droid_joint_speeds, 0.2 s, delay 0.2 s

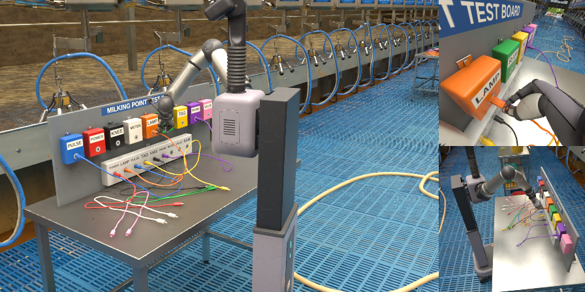R joints 143 28 11 116 78 56 13, 505 -287 1008, 61 0 -79, -26 -94 -20, 0, tips 11 35 104, 13 48 106, 5 37 53, -9 36 47. Torso joints 821. Base. Camera -414 1398 1530, 33 -89 -30, -94 -35 0

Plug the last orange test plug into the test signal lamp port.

[0.00, 0.00, 0.00, 0.00, 0.00, 0.00, 0.00, 1.00, -0.003, -0.003, 0.001, 0.000, 0.005, 0.003, 0.000, 0.000, 0.000, 0.000, 0.000, 0.000, 0.000, 0.000, 0.000, 0.00]
